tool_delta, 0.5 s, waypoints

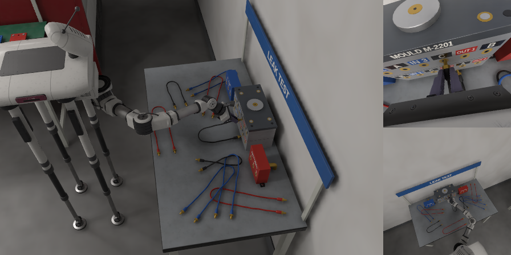R 219 1494 1314, 68 73 9, 15 -1 -99, 14. Base. Camera 1621, -1 76 64, 100 2 0

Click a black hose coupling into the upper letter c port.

R500500494500502500486 B500500500
